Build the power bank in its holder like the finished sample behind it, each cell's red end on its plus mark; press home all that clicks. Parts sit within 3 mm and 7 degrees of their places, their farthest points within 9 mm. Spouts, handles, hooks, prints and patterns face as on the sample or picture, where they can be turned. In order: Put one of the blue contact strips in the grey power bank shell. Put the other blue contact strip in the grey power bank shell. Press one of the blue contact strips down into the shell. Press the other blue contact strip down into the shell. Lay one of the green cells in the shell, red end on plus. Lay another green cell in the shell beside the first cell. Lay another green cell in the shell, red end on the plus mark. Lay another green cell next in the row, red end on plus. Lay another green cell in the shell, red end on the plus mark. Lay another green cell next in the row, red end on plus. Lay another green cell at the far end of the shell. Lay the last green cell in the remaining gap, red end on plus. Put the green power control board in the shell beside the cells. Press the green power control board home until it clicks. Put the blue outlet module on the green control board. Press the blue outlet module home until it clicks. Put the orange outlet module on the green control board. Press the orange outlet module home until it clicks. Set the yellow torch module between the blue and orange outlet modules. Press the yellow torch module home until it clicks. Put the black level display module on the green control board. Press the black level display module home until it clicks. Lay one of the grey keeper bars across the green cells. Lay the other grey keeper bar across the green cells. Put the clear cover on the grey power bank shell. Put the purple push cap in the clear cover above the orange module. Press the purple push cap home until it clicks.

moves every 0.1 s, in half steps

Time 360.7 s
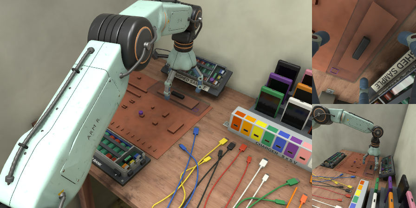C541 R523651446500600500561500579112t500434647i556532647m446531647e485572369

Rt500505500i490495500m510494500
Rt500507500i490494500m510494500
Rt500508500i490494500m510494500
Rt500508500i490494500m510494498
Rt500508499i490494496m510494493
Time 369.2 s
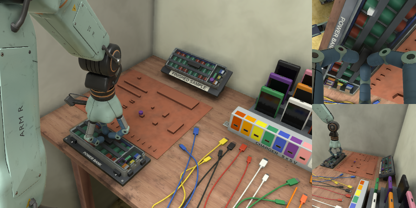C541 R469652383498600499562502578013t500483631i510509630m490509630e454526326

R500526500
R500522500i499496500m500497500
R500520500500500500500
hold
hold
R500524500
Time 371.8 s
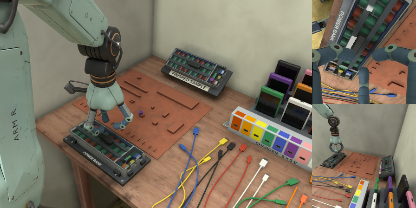C541 R471643385500600499563500578029t500477633i519511633m480511632e453524321

Rt500480512i522513514m478513514
Rt500458515i537521515m463521515
Rt500454509i542524508m457524508
Rt500464502i528516501m472516501
Rt500480497i517510497m483510497
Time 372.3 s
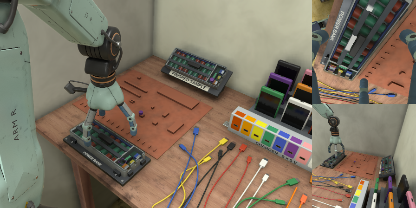C541 R471643385500600499563500578123t500431649i561535649m439535649e453524321

Rt500492498i507504498
hold
R501500503t500505500i496498499m505497499
R508502514500496500500t500515500i490494500m510494500
R517506529500488500500t500513500i490495500m510494500
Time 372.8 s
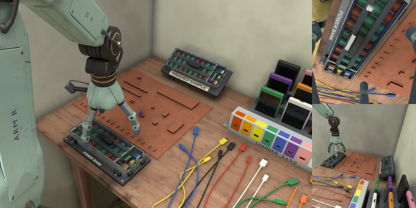C541 R471643386500600499562500579134t500425647i565538647m435537647e453524322

R532510551500478500500t500509500i491495500m510494500
R543512571500468500500t500505500i491495500m510495500
R550514586502464501500i491495500m510495500
R555516590502462501500t500505500i491495500m510494500
R554516588501462498500t500506500i491495500m510494500
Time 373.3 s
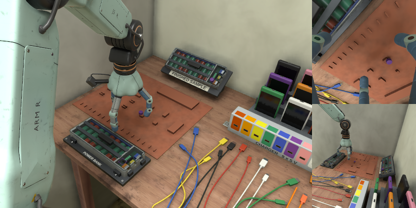C541 R483647405499600499536501593104t500436647i551530647m450529647e460533340

R549514577501466498500t500508500i491495500m510494500
R535510557503474499500t500508500i491494500m510494500
R522506537503484499500t500508500i490494500m510494500
R512502519501492498500t500508500i490494500m510494500
Rt500508500i489494500m511494500
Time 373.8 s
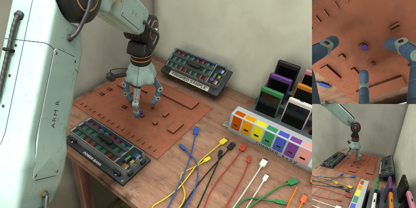C541 R491649419500600499516501599074t500449647i537521647m465520647e465541350

Rt500511500i489494500m511494500
Rt500512499i489494499m511494499
Rt500513499i489493499m510494499
Rt500513500i495497500m505497500
Rt500512500i496497500m504498500
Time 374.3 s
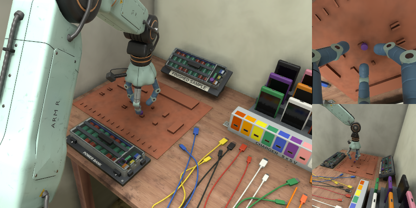C541 R491649420500600500516500599039t500467647i523513647m479512646e465541350

Rt500512500i496498500
Rt500504499i492496498m507496498
Rt500509496i484491493m515491493
R500504500500504500500t500504498i496498498m504497498
R500510500500510500500t500509497i493496496m507496496
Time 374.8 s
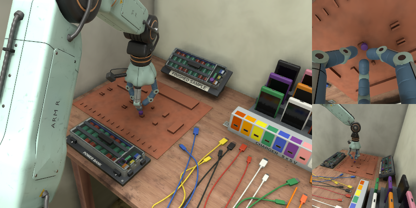C541 R491649419500600500516500599014t500480645i511507643m489506643e465541350

R500520500500514500500t500498502i508505504m491505504
R500532500500512500500i507504504
R500532500500508500500t500495503
R499524502
R500514500
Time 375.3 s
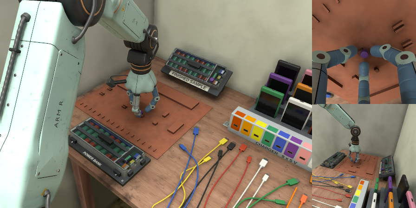C541 R491656420500600500526500597026t500478647i518510647m482510646e466544353

R500506500
R500502500
hold
Rt500502500i499499500m501500500
Rt500506500i496497500m504498500
hold
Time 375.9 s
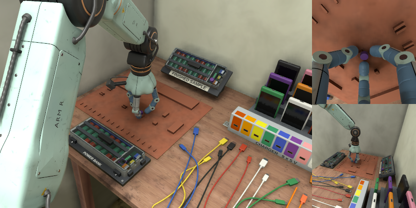C541 R491657420500600500526500597021t500482647i516509647m483510646e466544353

Rt500506500i495497500m504498500
Rt500505500i495498500m504498500
Ri496498500m504498500
Rt500502499i498499499m501499499
Rt500503498i496498497m503498498
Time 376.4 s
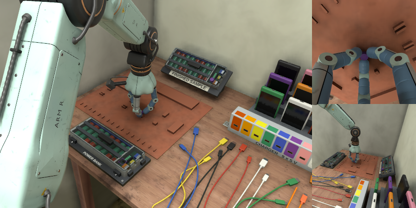C541 R491657420500600500526500597011t500487647i512507647m487508646e466544353

hold
R500492500t500503499i496498499
R500482500m503498499
R500466496
R497450489i497497498
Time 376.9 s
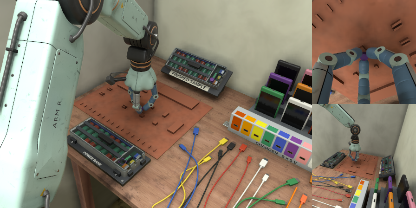C541 R491652419500600500525500597010t500488647i511507647m487507646e466542351

R493452465
R488466432
R484482408
R482494400
R482500400
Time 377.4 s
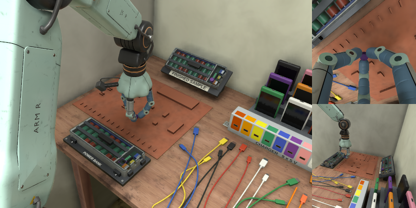C541 R488645398500600500525499597010t500488647i511506646m487507646e461531336

R482502397
R483502398
R483502398
R484502405
R486500421
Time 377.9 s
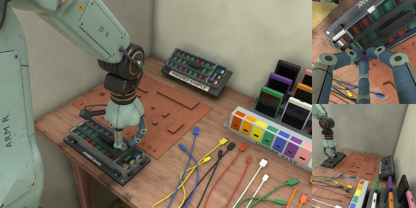C541 R483646371500600501526499597010t500488647i511506646m487507646e454523317

R491500443
R495500459
R496500476
hold
hold
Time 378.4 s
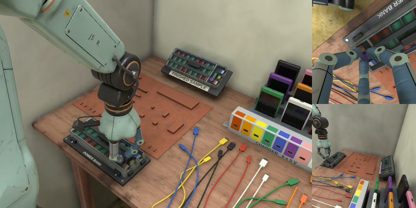C541 R482646363500600500526500597010t500488647i511506646m487507646e450521310

R500502500
R500508500
R498514499
R498516499
R498514499
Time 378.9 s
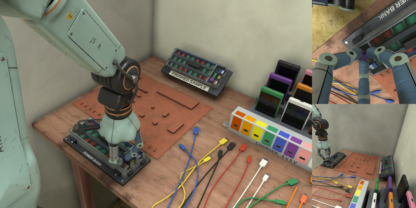C541 R482649363500600500526500597010t500488647i511506646m487507646e451522312

hold
hold
hold
Rt500502499i498499499m502500499
Rt500499500i500500501m501500500
Rt500498500i502501500m498501500
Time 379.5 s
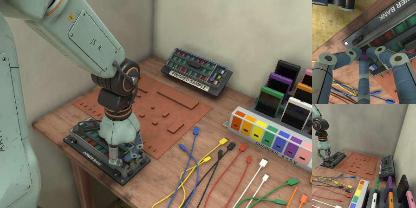C541 R482649363500600500526500597012t500487647i512507647m487507646e452522313

Rt500496500i504502500m496502500
Rt500496500i504502499m495503500
hold
Rt500497500i502501500m499500500
hold
hold
